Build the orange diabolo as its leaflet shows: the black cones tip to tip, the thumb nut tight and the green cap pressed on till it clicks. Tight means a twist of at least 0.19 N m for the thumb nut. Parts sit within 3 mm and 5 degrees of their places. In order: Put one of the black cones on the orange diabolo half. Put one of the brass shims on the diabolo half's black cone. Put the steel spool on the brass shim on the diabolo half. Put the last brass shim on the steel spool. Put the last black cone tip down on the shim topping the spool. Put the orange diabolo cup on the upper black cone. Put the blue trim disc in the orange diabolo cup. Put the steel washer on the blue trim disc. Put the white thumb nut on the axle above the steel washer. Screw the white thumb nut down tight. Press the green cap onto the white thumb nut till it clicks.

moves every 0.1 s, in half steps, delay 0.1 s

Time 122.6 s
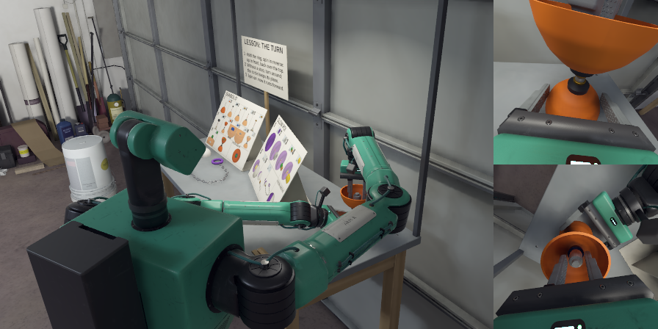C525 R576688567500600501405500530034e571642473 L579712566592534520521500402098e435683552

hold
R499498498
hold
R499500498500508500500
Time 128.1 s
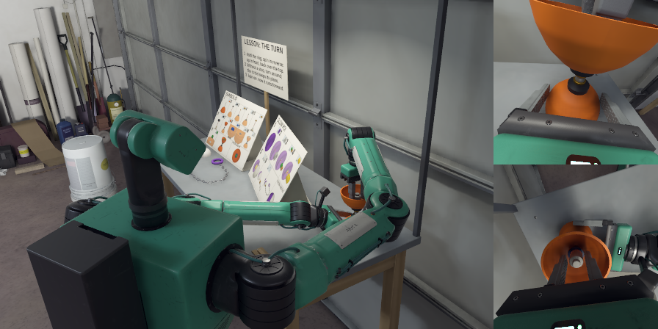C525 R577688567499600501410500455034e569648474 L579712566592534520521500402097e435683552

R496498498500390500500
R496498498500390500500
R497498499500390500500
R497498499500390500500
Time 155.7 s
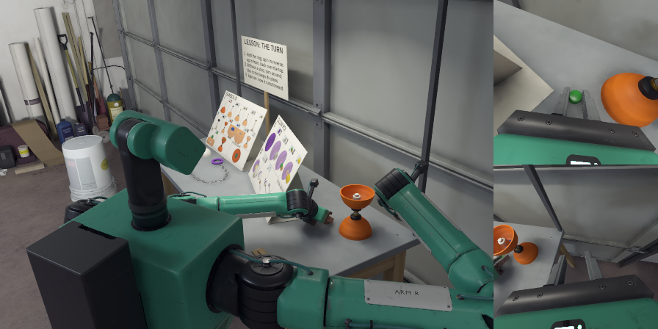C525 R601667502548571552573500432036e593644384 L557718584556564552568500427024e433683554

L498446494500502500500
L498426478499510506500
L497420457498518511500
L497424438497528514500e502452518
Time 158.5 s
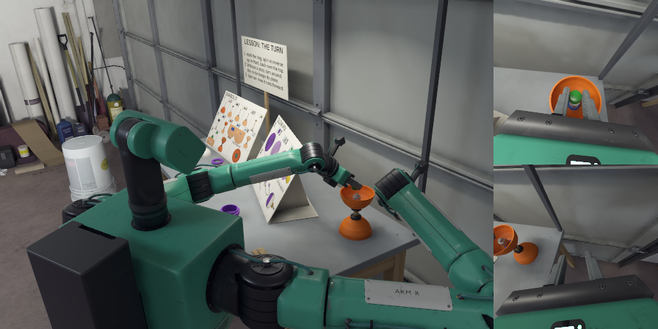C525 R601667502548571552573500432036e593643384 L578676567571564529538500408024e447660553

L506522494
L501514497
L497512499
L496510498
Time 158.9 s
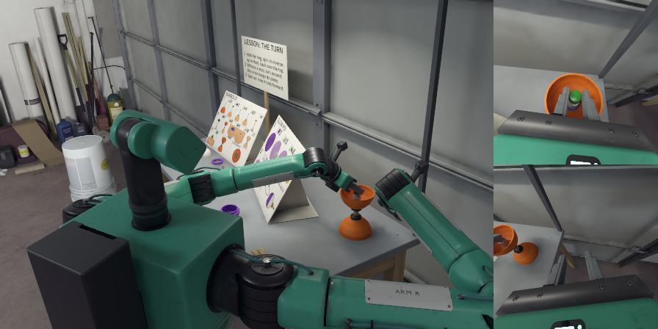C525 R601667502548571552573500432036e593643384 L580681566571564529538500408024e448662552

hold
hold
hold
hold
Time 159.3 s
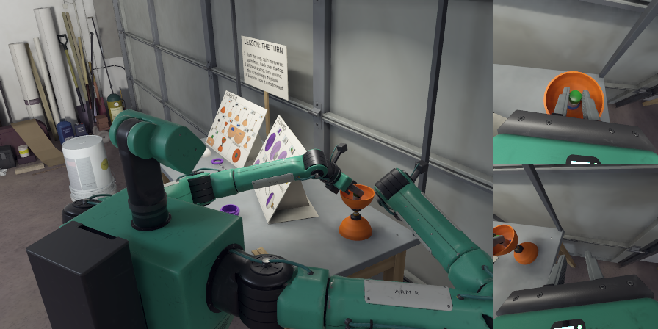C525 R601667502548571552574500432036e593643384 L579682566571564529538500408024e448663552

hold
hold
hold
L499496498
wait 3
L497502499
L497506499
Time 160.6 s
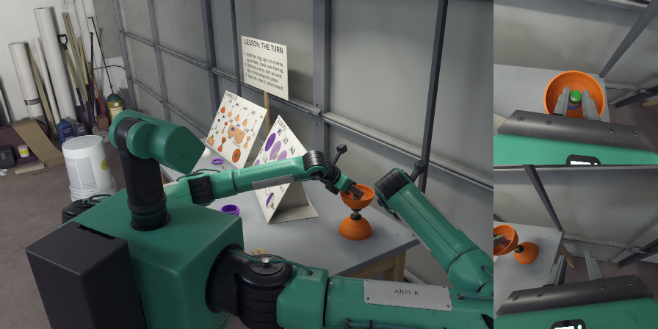C525 R600667502548571552574500432036e593643384 L579683566571564529538500407024e448663552

hold
hold
R498498501 L500506500
L498500501499500503510
L497498499
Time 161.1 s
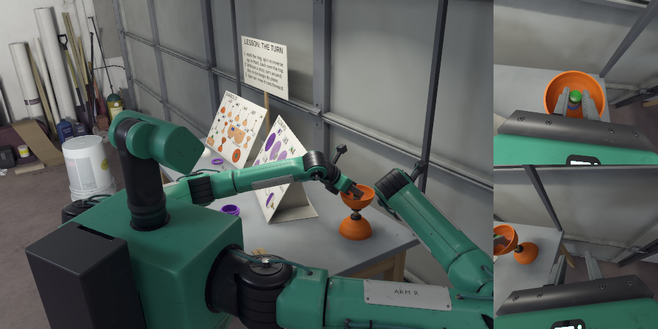C525 R601667502548571552574500432036e593643384 L579683566571564530538500408024e448663552

hold
hold
L496492498
L497484499
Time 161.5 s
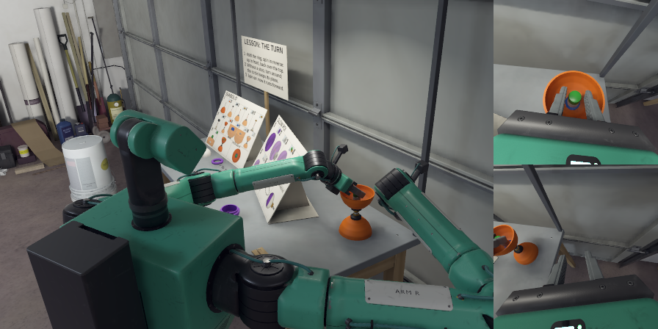C525 R601667502548571552573500432036e593643384 L580683566571564529538501408034e448663552

L497476499
L497472499
L497476499
L497486499
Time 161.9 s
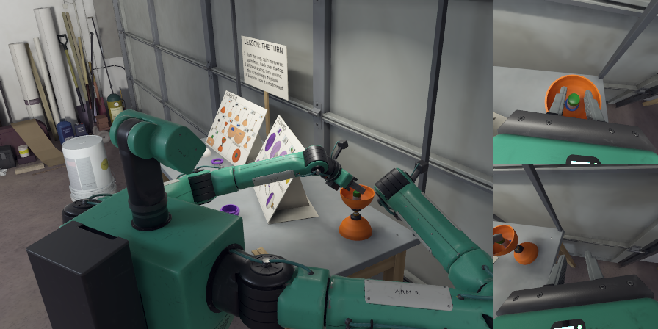C525 R601667502548571552573500432036e593643384 L580678566571564529538501408034e449661552

hold
hold
L497496499499500498466
hold
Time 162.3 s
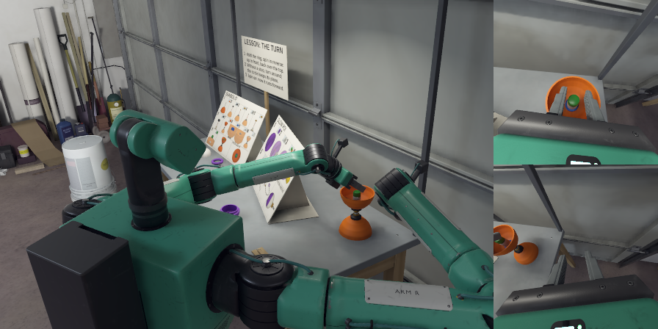C525 R601667502548571552573500432036e593643384 L580678566571564529538500408032e449660552

hold
hold
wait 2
L494504499
L494508499
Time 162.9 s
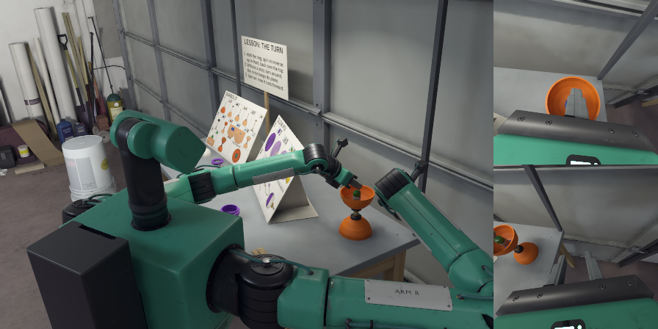C525 R601667502548571552573500432036e593643384 L580677566571564529538500408000e449660552

L494510499
L496508498
L497508499
L497512499
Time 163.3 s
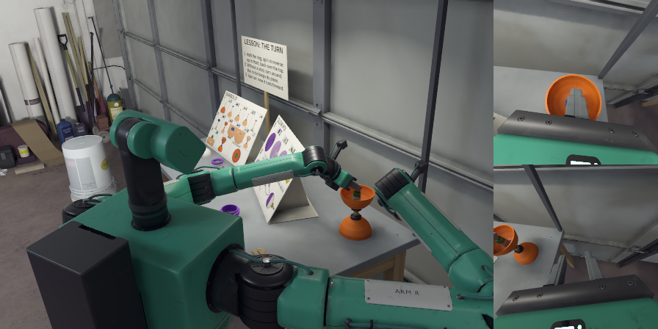C525 R601667502548571552573500432036e593643384 L579679566571564529538500408000e448661552

L498518501
L499522503
L499526503
L499528503
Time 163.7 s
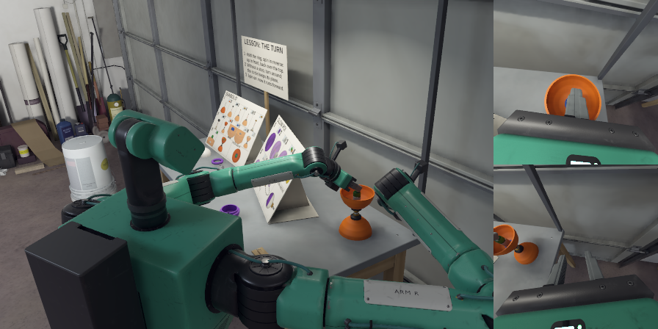C525 R600667502548571552573500432036e593643384 L579679566572563529538500407000e448662552

hold
L499528503
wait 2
L498532504
L499538503
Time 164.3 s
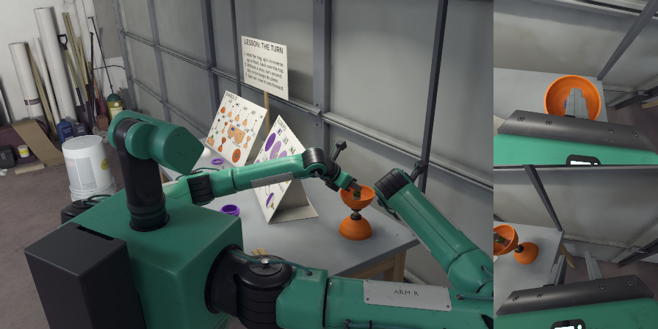C525 R600667502548571552574500432036e593644384 L580679566573562530538500407000e448662552

L499542503
L500546504
L500550507
L500552507496498509500
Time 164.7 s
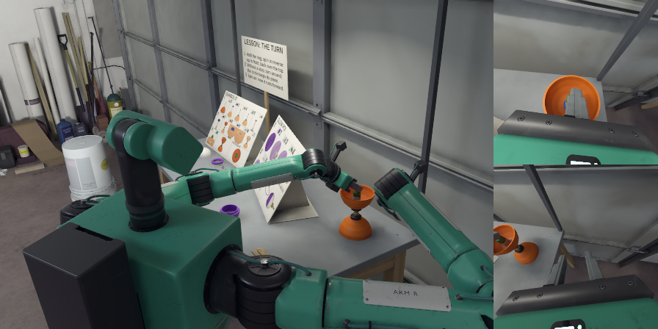C525 R600667502548570552573500432036e593643384 L580679566574561530537500407000e448663552

hold
L499554506
hold
hold
L498554508
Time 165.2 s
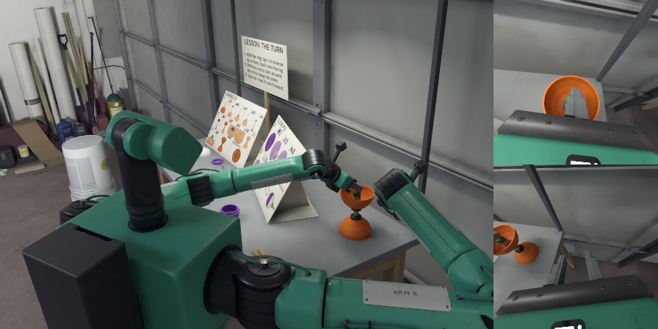C525 R600667502548570552574500432036e593644384 L580679566574560530538500407000e448663551

L498556508
hold
L498558508
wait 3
L497526502
L494492499
L491466496
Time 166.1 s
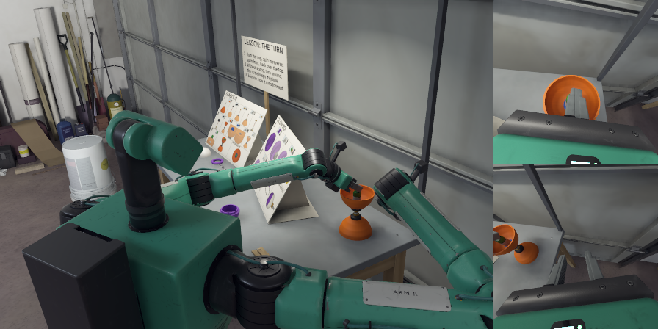C525 R600667502548571552573500432036e593644384 L580679566573562530538500407000e448663552

L483436492498500504540
L466412484501500502540
L453404478500500500540
L443412477500500500540
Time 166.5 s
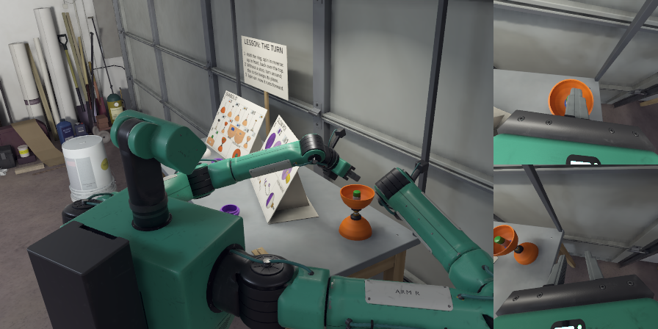C525 R601667502548571552573500432036e593643384 L576666564571564530538501408000e447656554

L438424477500500500540
L448446481500500500540
L462462484500500500524
L479482490
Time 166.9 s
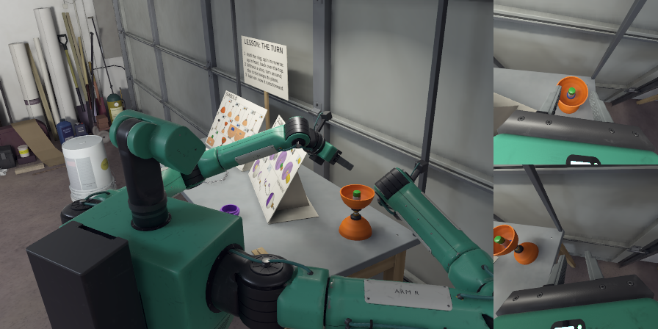C525 R601667502548571552574500432036e593643384 L565652559571564530538500408061e440650559

hold
hold
hold
hold
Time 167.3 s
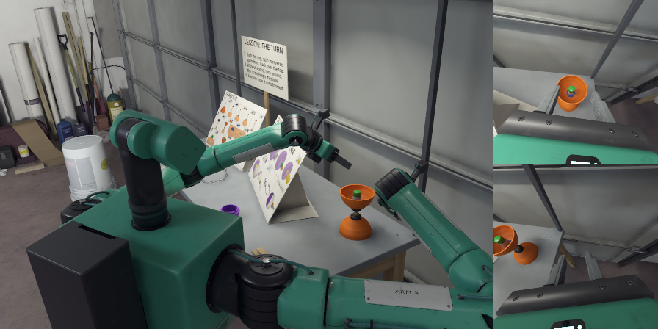C525 R601667502548571552573500432036e593643384 L564650559571564530538500408061e439649560

L496498500
hold
L496500500
L496500500
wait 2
L497498499
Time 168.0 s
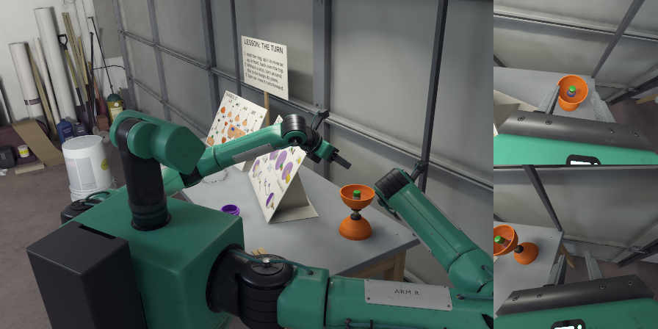C525 R601667502548571552574500432036e593643384 L563651559571564530538500408061e439649560

L505510504500500500484
L520530509
L534554516
L546570521
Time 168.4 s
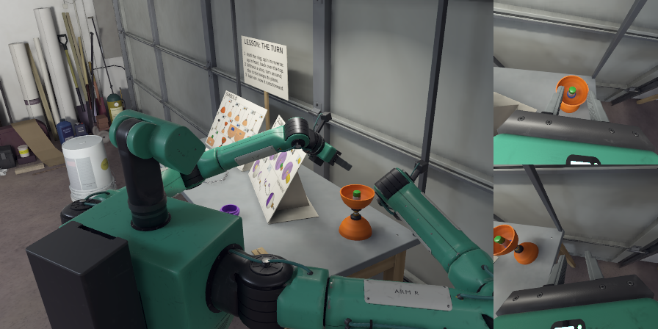C525 R601667502548571552573500432036e593643384 L567655560571564530538500408045e440650559

L546568521500500500500
L537558517
L525550513
L517546508
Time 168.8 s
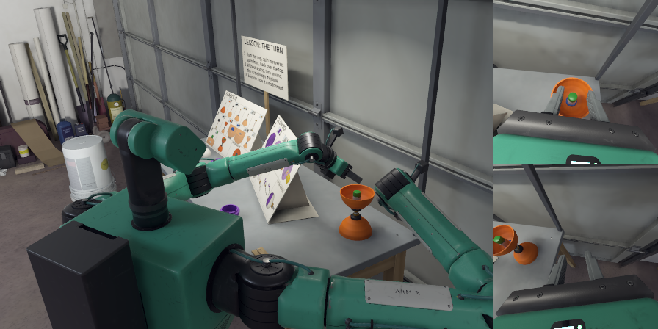C525 R601667502548571552573500432036e593643384 L576669565570565529538500408045e446656555

L513544506499500498500
L509540504
L504540502
L500534500
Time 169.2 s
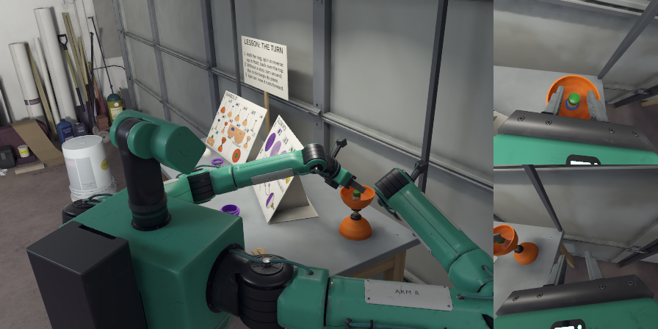C525 R601667502548571552573500432036e593643384 L579679566571564529538500408045e448660552

L497522499
L497510499
hold
hold
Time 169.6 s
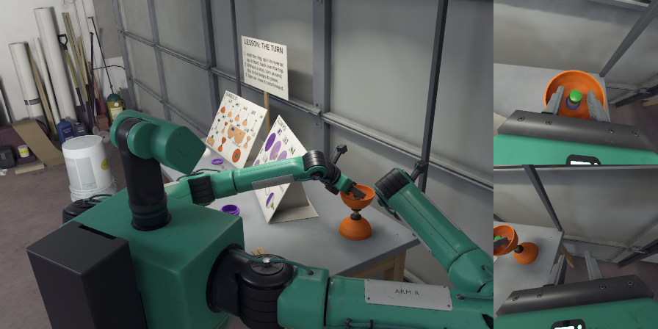C525 R601667502548571552574500432036e593643384 L579683566571564529538500408045e448663552

L497496499500500500475
hold
hold
L497496499500500500492
